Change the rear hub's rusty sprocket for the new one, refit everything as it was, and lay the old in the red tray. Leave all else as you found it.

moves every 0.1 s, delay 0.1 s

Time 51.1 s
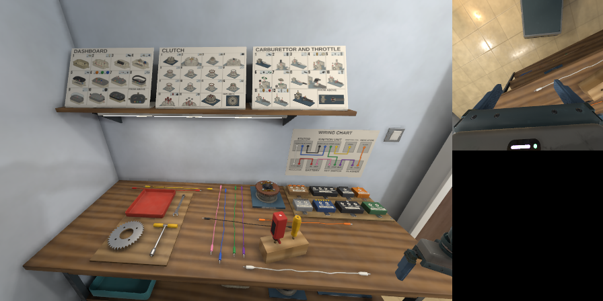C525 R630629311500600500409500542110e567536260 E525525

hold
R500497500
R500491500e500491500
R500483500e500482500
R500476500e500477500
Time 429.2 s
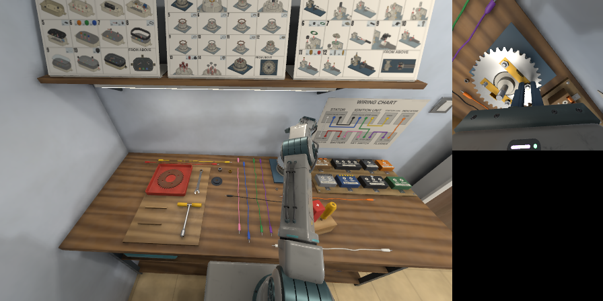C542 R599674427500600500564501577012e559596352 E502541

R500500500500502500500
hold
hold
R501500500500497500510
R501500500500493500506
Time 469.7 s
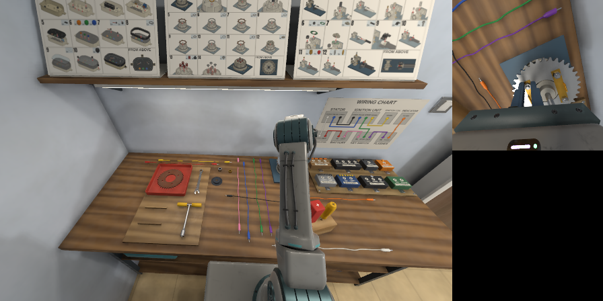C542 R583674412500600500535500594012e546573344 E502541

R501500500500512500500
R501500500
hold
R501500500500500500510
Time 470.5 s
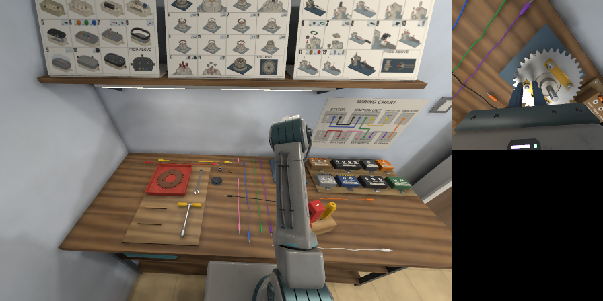C542 R583674412500600501567500574019e544574344 E502541

R496472499
R491463499499499500536
R481461499499498500500
R470465498500497500500
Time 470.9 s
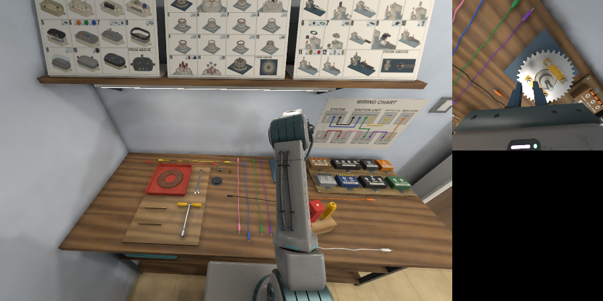C542 R582665412500600500567500575022e542569341 E502541

R459474497500496500500
R451483496500495500500
R448492496500494500500
R447499496500494500500
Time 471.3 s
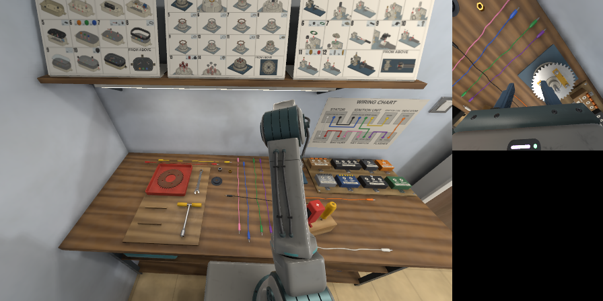C542 R568652411500600500563500578055e533560335 E502541

R446505495499493500500
R446509495499492500500
R447512495500492500500
R449515494500492500500
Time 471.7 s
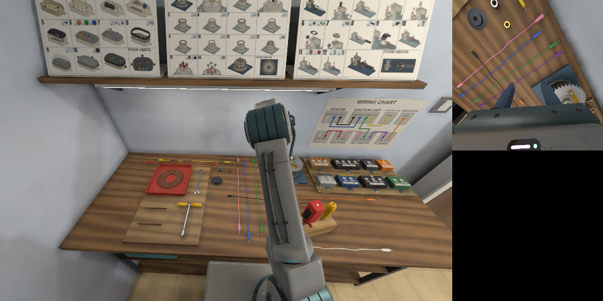C542 R542653408500600500553500585055e523558330 E502541

R450517493500492500500
R450520494500492500500
R450522493500492500500
R452524493500492500500
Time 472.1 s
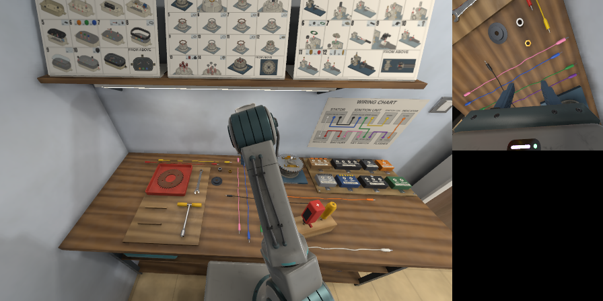C542 R523659405500600500544500590055e513559328 E502541

R453526493500492501500
R455528493500493501500
R457531493500494500500
R460534493500494500500
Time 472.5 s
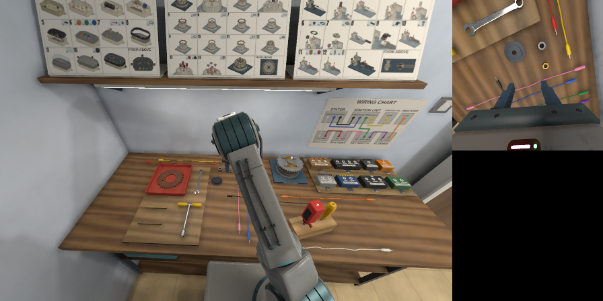C542 R502669402500600500533500594055e504563329 E502541

R467534494500495500500
R476532496501497500500
R486525498501498501500
R494517499500498501500
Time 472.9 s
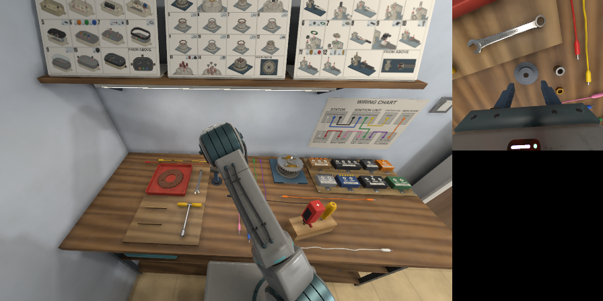C542 R486685399501600500526500597055e496572331 E502541

R499508500
hold
R500500499
hold
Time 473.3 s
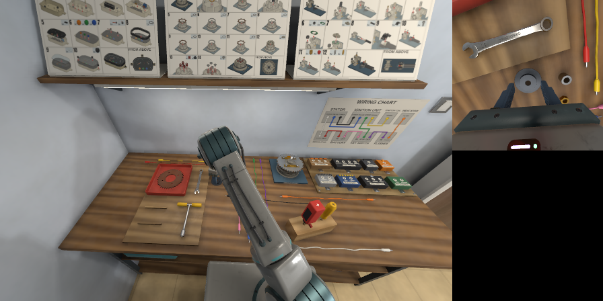C542 R484690399500600500524500597055e495575332 E502541

R501501500
R500504501
R500509501
R500511501
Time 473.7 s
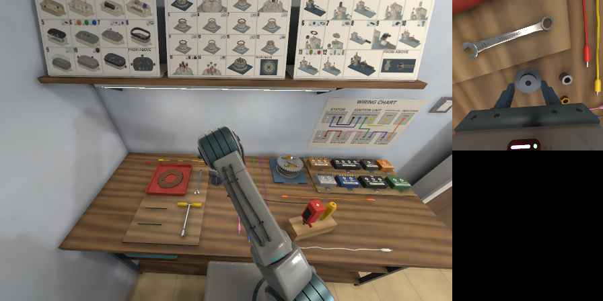C542 R484691399500600500524500597055e495575332 E502541

R500510500
hold
hold
R500500500500500500460
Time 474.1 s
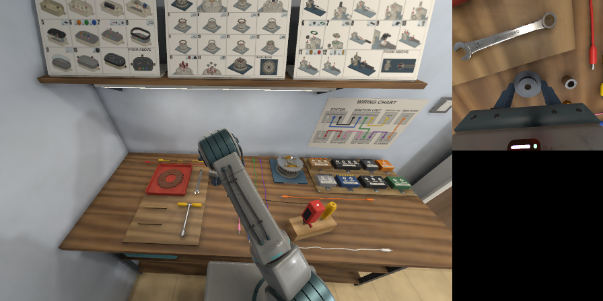C542 R484695399500600500524500597055e495577334 E502541

R500500500500500500460
R500500500500500500460
R500500499500500500490
R500499499500500500490
